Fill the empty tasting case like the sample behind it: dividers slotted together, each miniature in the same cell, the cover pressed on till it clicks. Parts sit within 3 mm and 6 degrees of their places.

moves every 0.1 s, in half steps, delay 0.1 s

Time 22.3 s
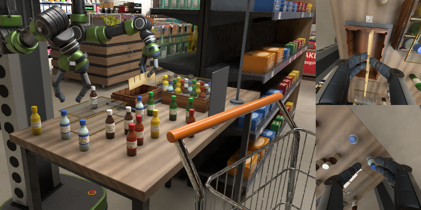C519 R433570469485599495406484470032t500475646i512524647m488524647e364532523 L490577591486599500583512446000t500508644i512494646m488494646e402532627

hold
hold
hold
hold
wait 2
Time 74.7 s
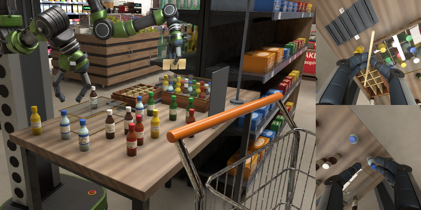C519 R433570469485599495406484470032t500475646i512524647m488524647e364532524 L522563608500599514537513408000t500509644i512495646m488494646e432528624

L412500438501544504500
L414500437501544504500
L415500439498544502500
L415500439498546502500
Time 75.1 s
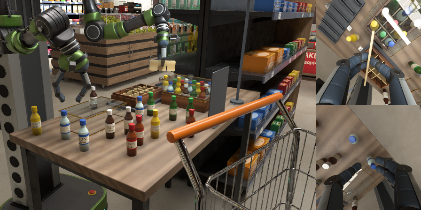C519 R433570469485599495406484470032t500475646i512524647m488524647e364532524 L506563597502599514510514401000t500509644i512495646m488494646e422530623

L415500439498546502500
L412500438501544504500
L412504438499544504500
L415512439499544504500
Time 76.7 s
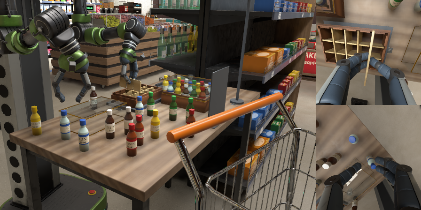C519 R433570469485599495406484470032t500475646i512524647m488524647e364532523 L471580570507599510447512416000t500509644i512495646m488494646e405532626

L499528506
L499520504
L500510502498498498500
L500508500497498496500t500479489m500518490
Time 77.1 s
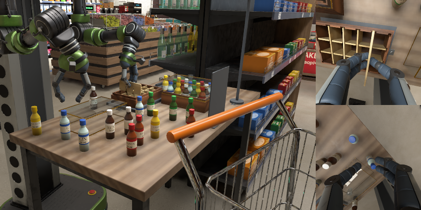C519 R433570469485599495406484470032t500475646i512524647m488524647e364532523 L471585571507599510450512414000t500509644i512495646m488494646e403532627

L498514500495500493500
L496524503495500491500
L495540505
L496552503497500496500
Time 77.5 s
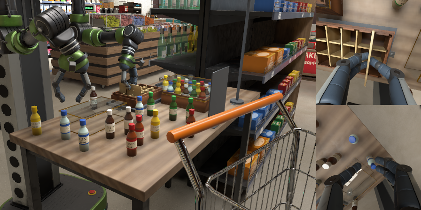C519 R433570469485599495406484470032t500475646i512524647m488524647e364532523 L471588571511599508451512414000t500509644i512495646m488494646e401532628

L496548503
L498534500
L498520500
L498512500
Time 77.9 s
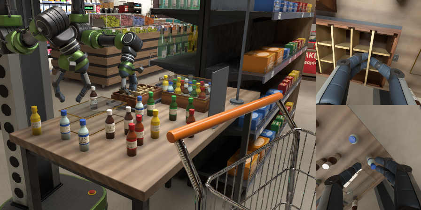C519 R433570469485599495406484470032t500475646i512524647m488524647e364532523 L471595571512599507451512414000t500509644i512495646m488494646e400532629

hold
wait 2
Lt500484492i500515492m500514493
Lt500494498i500505498m500505498
L498502502t500501500i500499500m500499500
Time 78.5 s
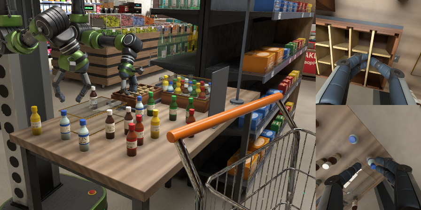C519 R433570469485599495406484470032t500475646i512524647m488524647e364532523 L471596571512599507451512414000t500509644i512495646m488494646e401532629

Lt500502500i500498500m500498500
Lt500503500i500497500m500497500
Lt500504500i500496500m500496500
Lt500513500i500486500m500485500
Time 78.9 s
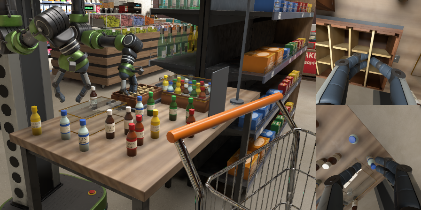C519 R433570469485599495406484470032t500475646i512524647m488524647e364532523 L471597571512599507451512414004t500513645i512492647m488492646e401532629

Li500485500m500481501
Lt500511501m500481501
Lt500509502i500493500m500484501
Lt500509502i500495500m500486501
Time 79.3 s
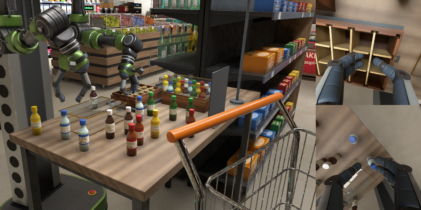C519 R433570469485599495406484470032t500475646i512524647m488524647e364532523 L471596571512599507451512414023t500520644i512480646m488480645e400532629

Lt500510502i500495500
Lt500511502m500487502
Lt500512502i500495501
Lt500513502
L496500501t500514502
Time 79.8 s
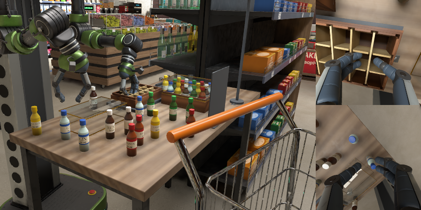C519 R433570469485599495406484470032t500475646i512524647m488524647e364532523 L471596571512599507451512414026t500520644i512477646m488477645e400532629

L496492501t500515502i500495501m500487503
L496478501t500515502i500495501
L498466502t500514502
L503458508500498500500i500501500
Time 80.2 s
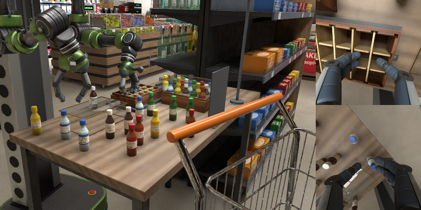C519 R433570469485599495406484470032t500475646i512524647m488524647e364532523 L471594571512599507451512414040t500529646i512473647m488470647e400532629

L515456518500494500500t500505501i500503500m500497501
L537456545502488500500t500494500m500507500
L561456572504480501500t500490499m500510499
L577460590505474503500t500491499m500509499
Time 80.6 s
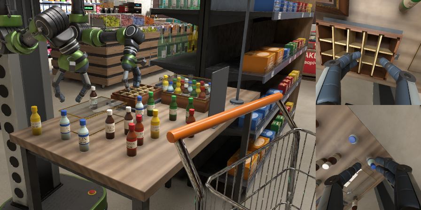C519 R433570469485599495406484470032t500475646i512524647m488524647e364532523 L475586576511599508455512412044t500533647i512475647m488469648e400532628

L585464597505472503500t500494499m500505499
L585468601505472503500
L587472603506472501500
L587474603506470501500
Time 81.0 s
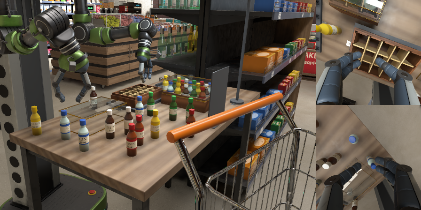C519 R433570469485599495406484470032t500475646i512524647m488524647e364532523 L490580593507599511470513405033t500525646i512476647m488475647e407532626

L587478601506470501500
L585484601505472503500
L582492595505474503500
L563504576504480501500
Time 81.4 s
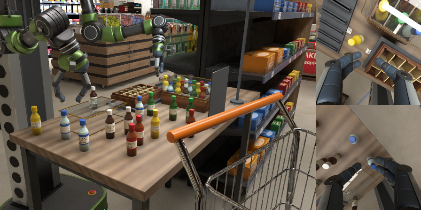C519 R433570469485599495406484470032t500475646i512524647m488524647e364532524 L506577611503599515487515402032t500525646i512476647m488475647e419531625

L544514550504486499500
L520514525
L506506511502496500500
L498500502
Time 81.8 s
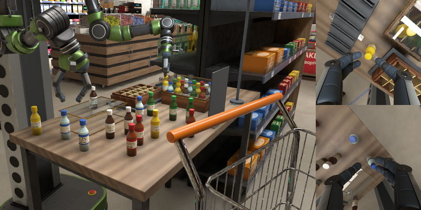C519 R433570469485599495406484470032t500475646i512524647m488524647e364532524 L513579620501599517495517402032t500525646i512476647m488475647e427529627

hold
hold
hold
hold
L500524498t500495500i500506500m500506500
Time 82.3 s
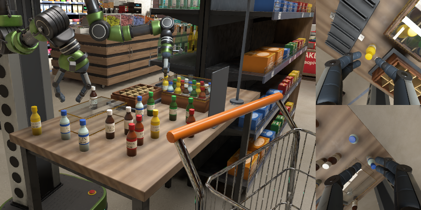C519 R433570469485599495406484470032t500475646i512524647m488524647e364532524 L513579620501598517496517402032t500525646i512476647m488475647e428529627

L502546498
L500552498t500495500i500506500m500506500
L500540500t500495500i500506500m500506500
L498522500t500495500i500506500m500506500
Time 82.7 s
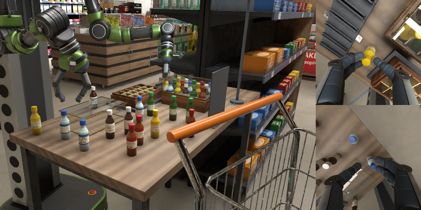C519 R433570469485599495406484470032t500475646i512524647m488524647e364532524 L514586620500598517496517402021t500520646i512482647m488481647e428529627

Lt500495500i500506500m500506500
Lt500495500i500506500m500506500
Lt500497500i500501500m500502500
Lt500494498i500505498m500505498
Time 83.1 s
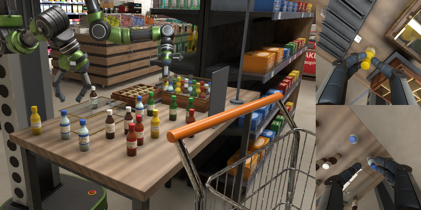C519 R433570469485599495406484470032t500475646i512524647m488524647e364532524 L514588620501598517496517402010t500514646i512488647m488487647e428529627

L498496500t500488494i500509495m500510495
L498482500t500486493i500512495m500512495
L496462499t500488494i500510495m500510495
L486432488t500487494i500511495m500512495
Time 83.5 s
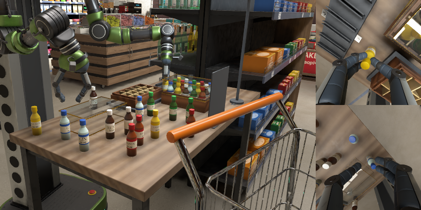C519 R433570469485599495406484470032t500475646i512524647m488524647e364532524 L514587620501598517496517402006t500512644i512489646m488489647e428529627

L472410474i500512495
L451408452t500485493i500514494m500514494
L430422437
L416444423
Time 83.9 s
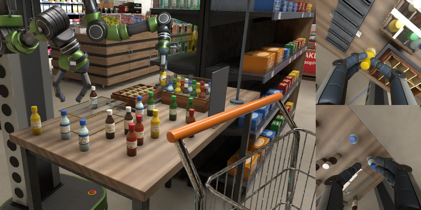C519 R433570469485599495406484470032t500475646i512524647m488524647e364532524 L508572614501598517496517402005t500511644i512489646m488489646e424530626

L409462416
L409478414
L413490417
L432504437
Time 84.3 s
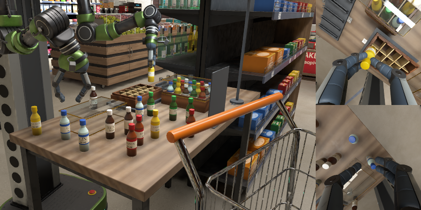C519 R433570469485599495406484470032t500475646i512524647m488524647e364532524 L493566599501598518496518402005t500511644i512489646m488489646e413532625

L456516460
L477516481
hold
hold
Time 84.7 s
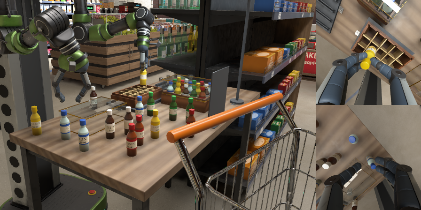C519 R433570469485599495406484470032t500475646i512524647m488524647e364532523 L485568592501598518496518402005t500511644i512489646m488489646e406532626

hold
L500508502500502498500
L498522500502502498500
L498536500
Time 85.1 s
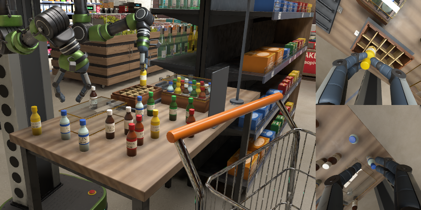C519 R433570469485599495406484470032t500475646i512524647m488524647e364532523 L485569592501598517495517402005t500511644i512489646m488489646e406532626

L498544500
L498554500
L498560502
L498556502
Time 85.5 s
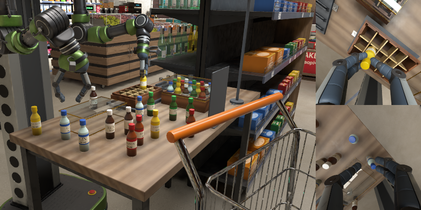C519 R433570469485599495406484470032t500475646i512524647m488524647e364532523 L485578592501598518495518402005t500511644i512489646m488489646e405532626

L498546502
L498530500
L498516500
L498506500
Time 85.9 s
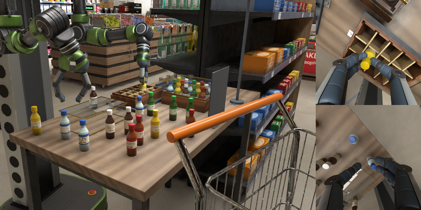C519 R433570469485599495406484470032t500475646i512524647m488524647e364532523 L485586592502598518495518402005t500511644i512489646m488489646e403532627

hold
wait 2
L498502500t500493497i500507497m500507497
L498504500t500501500i500501500m500501500
Lt500501500i500498500m500498500
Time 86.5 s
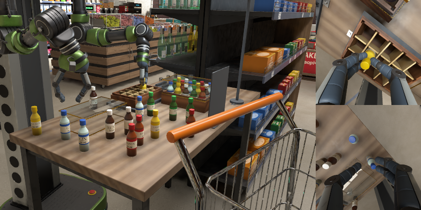C519 R433570469485599495406484470032t500475646i512524647m488524647e364532523 L485586592502598518495518402006t500512644i512489646m488489646e403532627

Lt500502500i500497500m500497500
L498500502t500503500i500496500m500496500
L498494502t500509501i500491500m500491500
L498476502t500513501i500489500m500489500
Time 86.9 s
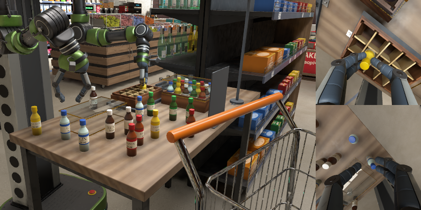C519 R433570469485599495406484470032t500475646i512524647m488524647e364532523 L485587592502598518495518402011t500514644i512487646m488486647e403532627

L498460500t500509501m500492500
L497452494t500504500m500496500
L498452484500498500500
L495452452500496500500
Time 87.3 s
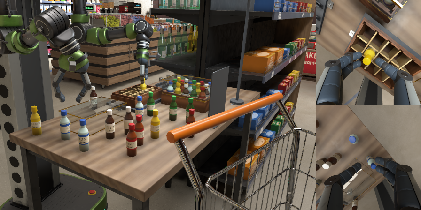C519 R433570469485599495406484470032t500475646i512524647m488524647e364532523 L485580591502598518495518402032t500525645i512476646m488476647e404532626

L494454418500494500500
L491462392500492500500
L491470380500492500500
L488478376500490500500
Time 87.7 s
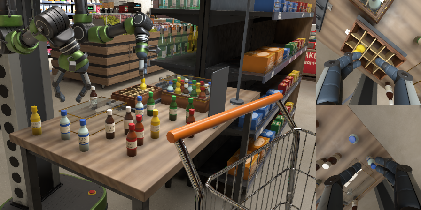C519 R433570469485599495406484470032t500475646i512524647m488524647e364532523 L484573577501598519499519402032t500525645i512476646m488476647e410532623

L488482374498490500500
L488486374498490500500
L490488374498490500500
L490492374498490500500
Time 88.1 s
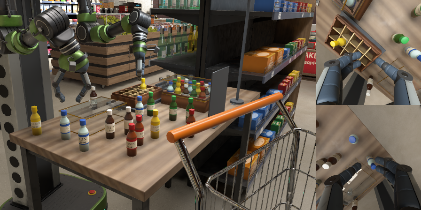C519 R433570469485599495406484470032t500475646i512524647m488524647e364532523 L483570557500598519504519402032t500525645i512476646m488476647e416531617

L488494372498492500500
L488498374498492500500
L490498374498490500500
L490502374498490500500
